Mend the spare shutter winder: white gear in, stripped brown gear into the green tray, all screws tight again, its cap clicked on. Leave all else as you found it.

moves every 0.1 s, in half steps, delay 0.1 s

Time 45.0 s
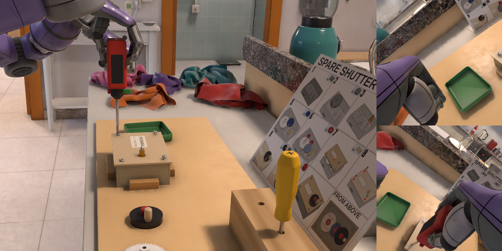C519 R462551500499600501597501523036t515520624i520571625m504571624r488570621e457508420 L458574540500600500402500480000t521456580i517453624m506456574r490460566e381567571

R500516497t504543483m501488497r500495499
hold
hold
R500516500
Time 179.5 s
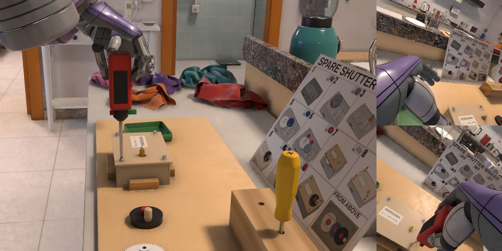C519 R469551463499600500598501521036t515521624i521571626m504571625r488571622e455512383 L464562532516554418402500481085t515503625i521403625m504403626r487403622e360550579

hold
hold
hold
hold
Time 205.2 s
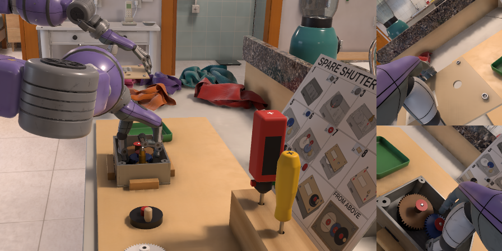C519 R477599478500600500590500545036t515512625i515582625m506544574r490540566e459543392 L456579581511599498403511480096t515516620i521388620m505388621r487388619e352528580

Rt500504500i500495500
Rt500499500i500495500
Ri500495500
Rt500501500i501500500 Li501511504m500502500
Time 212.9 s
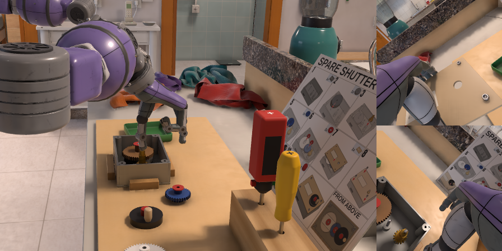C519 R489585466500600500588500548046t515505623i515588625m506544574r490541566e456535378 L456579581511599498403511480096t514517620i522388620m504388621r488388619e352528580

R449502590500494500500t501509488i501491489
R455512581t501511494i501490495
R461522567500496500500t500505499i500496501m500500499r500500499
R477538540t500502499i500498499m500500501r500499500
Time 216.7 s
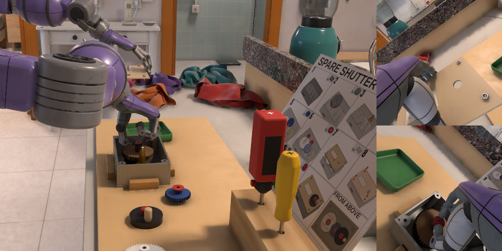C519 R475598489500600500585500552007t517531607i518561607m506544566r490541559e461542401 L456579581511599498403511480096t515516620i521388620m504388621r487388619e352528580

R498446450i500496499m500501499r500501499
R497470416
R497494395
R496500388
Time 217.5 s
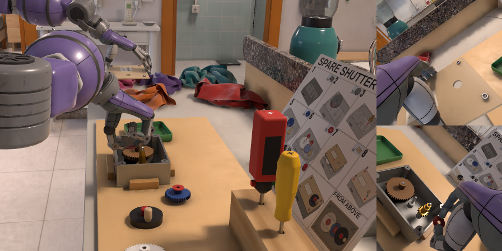C519 R474588455501600500585499552007t517531607i518561608m506545564r490542557e450537366 L456579581512599498403511480096t515516620i521388620m504387621r488388619e352528580

R498556456
R499570482
R502568496
R500564500
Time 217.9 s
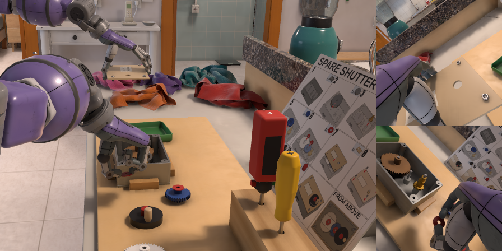C519 R474599445500600500585500552007t517531607i518561608m506545564r490542557e443541357 L456579581511599498403511480096t514516620i521388620m504387621r488388619e352528580

R500550500
R500534500
R500522500
hold
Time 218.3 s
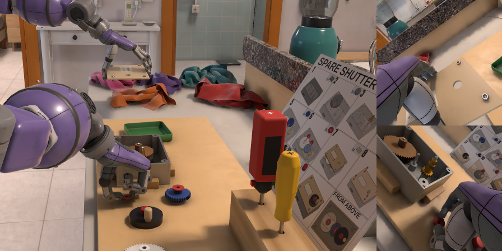C519 R474610445500600500585500552007t517531607i518561608m506545564r490542557e443546358 L456579581511599498403511480096t514516620i521388620m504387621r488388619e352528580

hold
hold
Rt500501499i501498499
Rt500501500i500500501 Lt499492502
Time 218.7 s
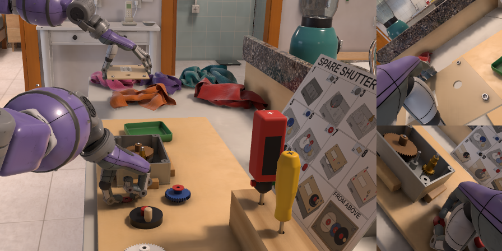C519 R474610445500600500585500552007t517531607i518561608m506545564r490542557e442547358 L456579581511599498403511480096t514516620i521388620m504387621r488388619e352528580

Rt500499500i500501500
Rt500498500i499502500
Rt500497501i499503500
Rt500496501i499504500
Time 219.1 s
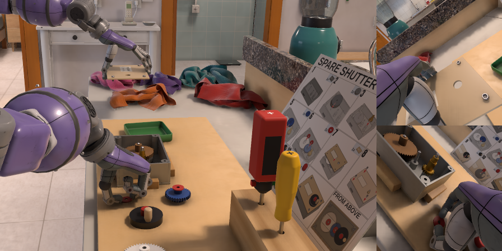C519 R474611445500600500585500552008t517530606i518562607m506545564r490542557e442547358 L456579581511599498403511480096t515516620i521388620m504388621r488388619e352528580

Rt500491502i499510501m500499504r500499503
Rt500490501i499510500m500500506r500499505
Rt499491501i499509500m500500506r500498506
Rt499494500m500500506r500499505
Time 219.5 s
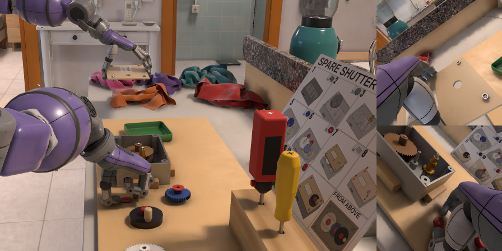C519 R474610445500600500585500552017t517525607i517569607m506544568r490541560e442547358 L456579581511599498403511480096t515516620i521388620m504388621r488388619e352528580

Rt500498500i500501501m500499505r500500504
Rt500505499i500495499m500499502r500500501
Rt501514496i502487496m500500498r500501498
Rt502521493i504481492m500500497r500500497
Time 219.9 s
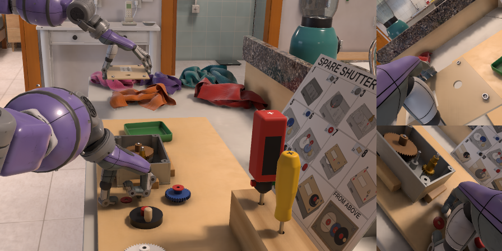C519 R474611445500600500585500552022t517521606i517573607m506543574r490540565e442547358 L456579581511599498403511480096t515516620i521388620m504388621r488388619e352528580

Ri503485494m500500497r500500497
R500492500t499491503i498509504m500500502r500499503
R500478500m500500503
R500458500
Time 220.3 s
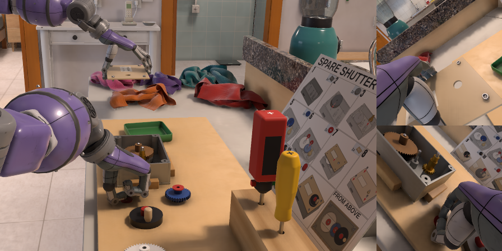C519 R474610445500600500585500552000t518539601i520557602m506543571r490540563e442547358 L456579581511599498403511480096t515516620i521388620m504388621r488388619e352528580

R500440500e503464497
R500428503
R501422504501500501500
R500436524
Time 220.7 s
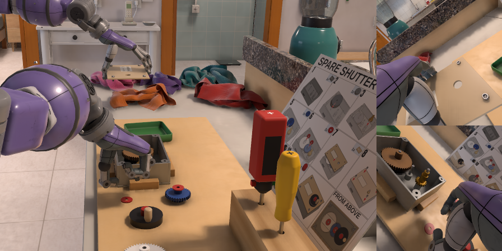C519 R474599445501600500585500552018t517524606i517570607m506543574r490540566e443540357 L456579581511599498403511480096t515516620i521388620m504388621r488388619e352528580

R502456555
R504476582
R507490597
R505498598e552498602
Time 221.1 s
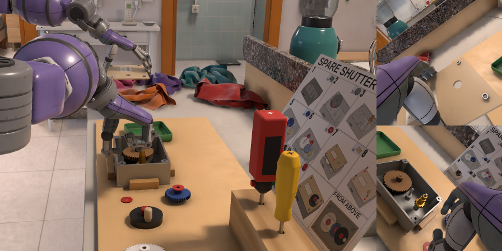C519 R474589455500600500585500552018t517524606i517570607m506543574r490540566e450537366 L456579581511599498403511480096t515516620i521388620m504388621r488388619e352528580

R504500599
R504500599
R504500599
R503510581
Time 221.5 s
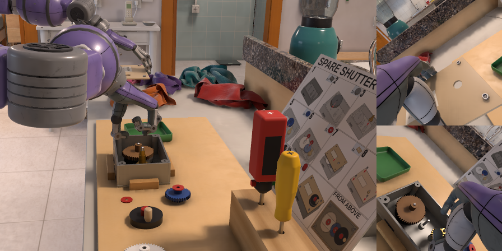C519 R475588476499600500585501552018t517524606i517570607m506543574r490540566e459537387 L456579581511599498403511480096t515516620i521388620m504388621r488388619e352528580

R502526555
R501530528
R501516510
hold
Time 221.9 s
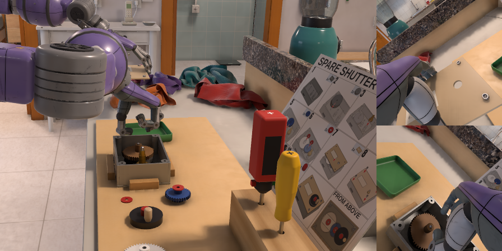C519 R475593489499600500585501552018t517524606i517570607m506543574r490540566e461539400 L456579581511599498403511480096t515516620i521388620m504388621r488388619e352528580

hold
R500524497t500502500i500498500
R500544497
R500544497t501508498i501493498m500500498r500501498
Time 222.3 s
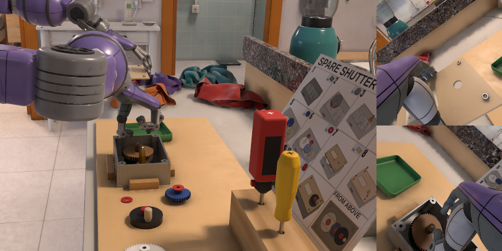C519 R475595489500600500585500552018t517524606i517570607m506543574r490540566e461541400 L456579581511599498403511480096t515516620i521388620m504388621r488388619e352528580

R500528500t500501500i500499500m500500501r500501500
R499514501t501506498i501494498m500500498r500500498
Rt500497501i499502501m500500501r500500501
Lt497491502m501503501r500506502
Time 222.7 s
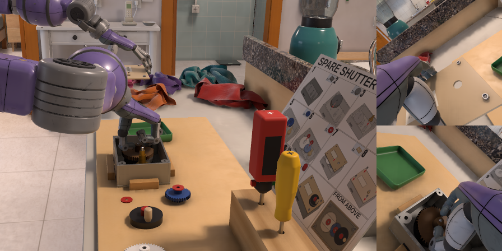C519 R475601489500600500585500552011t517529605i518566606m506543574r490541565e461545400 L456579581511599498403511480096t515516620i521388620m504388621r488388619e352528580

Ri499503502
Rt500501501i500498501
Rt500504500i500496500
Ri501495500
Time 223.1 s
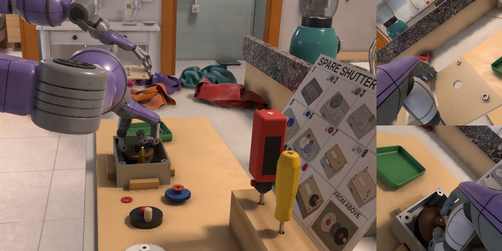C519 R475601489500600500585500552014t517527606i517567608m506543574r490541566e461545401 L456579581511599498403511480096t514516620i521388620m505388621r488388619e352528580

Rt500504500i500495500
Ri500495500
Ri500495500
Rt501502500i501495500
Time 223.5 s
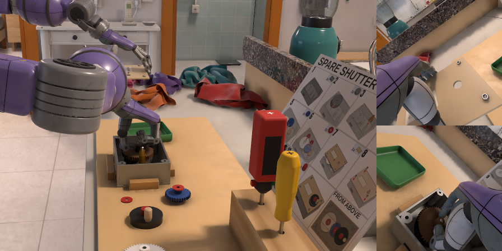C519 R475601489500600500585500552006t517531606i518561608m506543574r490541566e461545401 L456579581511599498403511480096t514516620i521388620m505388621r488388619e352528580

Rt500499499i500499499 Lt499491502r500507502
Rt501501498i501498498m500500499r500500499
Rt501504497i501496497m500500497r500500497
Rt501506498
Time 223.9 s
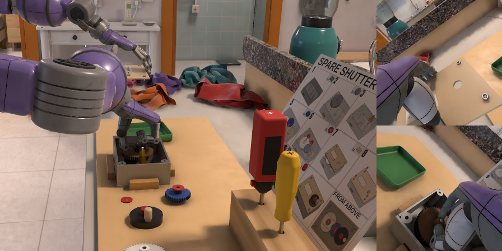C519 R475601489500600500585500552005t518531606i519559607m506543573r490541565e461545401 L456579581511599498403511480096t515516620i521388620m505388621r487388619e352528580

Ri501494498m500500497r500500497
Rt500505498m500500497r500500497
Ri501493497m500500497
Rm500500497r500500497
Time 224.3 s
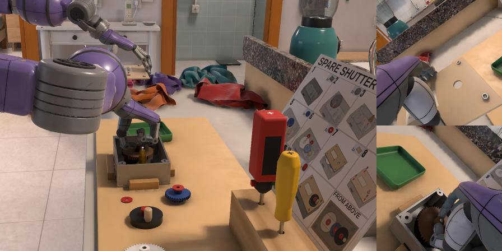C519 R475601489500600500585500552003t518533606i519559608m507543569r490541561e461545400 L456579581511599498403511480096t515516620i521388620m505388621r487388619e352528580

R500498500
R500486500m500500497r500501497
R500472500
R500462500
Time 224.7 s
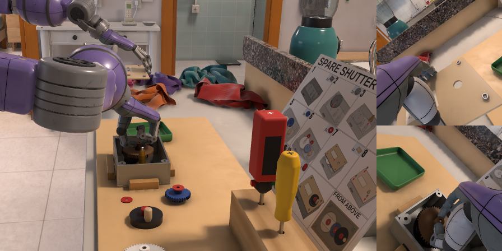C519 R475599489500600500585500552003t518533606i519559608m507544566r490541558e461544400 L456579581511599498403511480096t515516620i521388620m505388621r487388619e352528580

R501456501m500501498r500501498
R501446513
R501440531
R503458562
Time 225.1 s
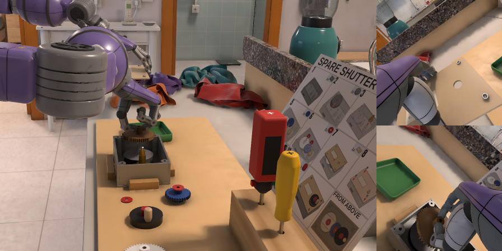C519 R476589491500600501585500552004t518533606i519559608m507544564r490542556e461539401 L456579581511599498403511480096t515516620i521388620m505388621r487388619e352528580

R504484591
R505498604
R506500605
R506500605500500497500
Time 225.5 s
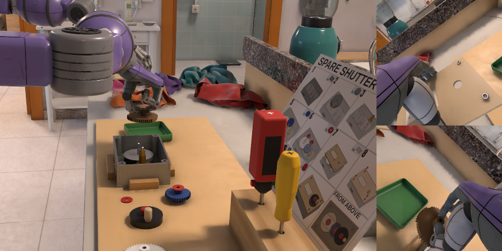C519 R476586510499600500585501552004t518533606i519559608m507545564r490542556e461536418 L456579581511599498403511480096t515516620i521388620m505388621r487388619e352528580

R503502602
R503516587
R504532567
R504544537
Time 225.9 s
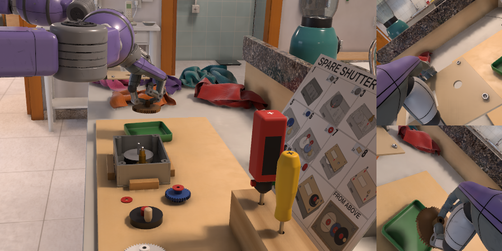C519 R477588529500600499585501552004t518533606i519559608m507545564r490542556e455536439 L456579581511599498403511480096t515516620i521388620m505388621r487388619e352528580

R502546511 Lm499502500r501507502
R501532499
hold
hold
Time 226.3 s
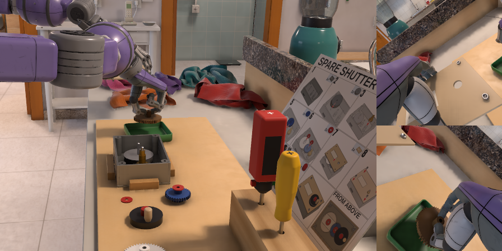C519 R477595532500600500585500552004t518533606i519559608m507545564r490542556e453541443 L456579581511599498403511480096t515516620i521388620m504387621r488388619e352528580

R500500500
R500506500
R501530499
R501554499e493538501
R500556500t499504498i501492496m500501499r500501500e492546500
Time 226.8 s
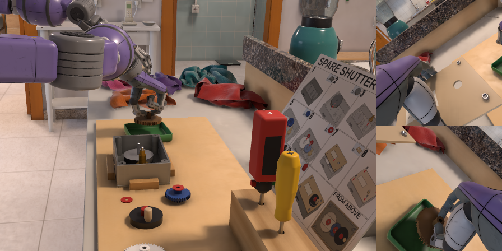C519 R477597532500600500585500552004t518533606i519559608m507545564r490542556e453542444 L456579581511599498403511480096t515516620i521388620m504387621r488388619e352528580

R500538500e493536501
R499518499
hold
hold
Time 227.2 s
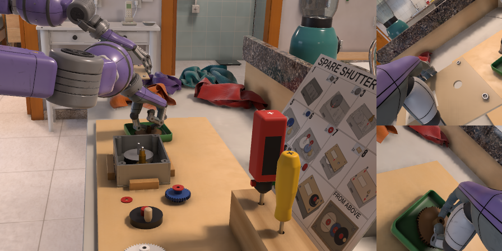C519 R477606532500600500585500552004t518533606i518559608m507545563r490543556e451549444 L456579581511599498403511480096t515516620i521388620m504387621r488388619e352528580

R500502500
Rt500503499i501494497
Rt500501499i500498499
Rt500499500i500501500
Lm501503501
Rt500497500i500502500
Rt500497500i500503500
Rt500494500i499507500m500499502r500499501
Ri499507500m500499505r500499505
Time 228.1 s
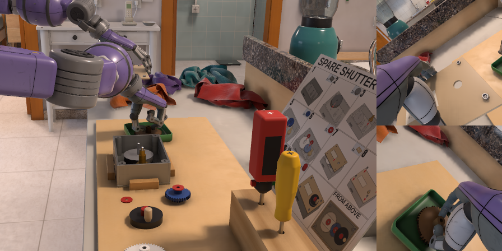C519 R477606532500600500585500552009t518530606i518562608m507545563r490543556e451549444 L456579581511599498403511480096t515516620i521388620m505388621r488388619e352528580

Rm500500506r500497507
Rm500500506r500498507
Rm500500506r500499505
Rm500499505r500500503
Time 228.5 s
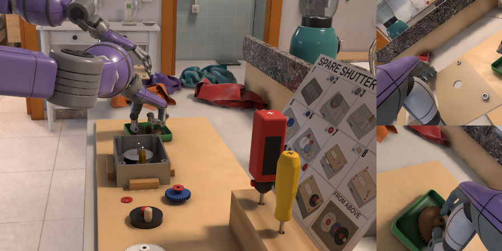C519 R477606532500600500585500552016t518526606i517568608m507545570r490540563e451549444 L456579581511599498403511480096t515516620i521388620m505388621r488388619e352528580

Rr500500502
hold
Rm500500501
R500498500
R500484500
R500464500
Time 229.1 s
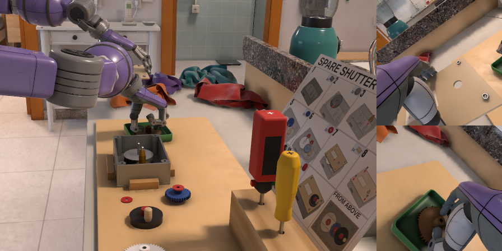C519 R477606532500600500585500552015t518526606i517568608m507544574r490540566e451549444 L456579581511599498403511480096t515516620i521388620m505388621r488388619e352528580

R500442500
R500430494
R503436465500502500500
R505454434500504500500
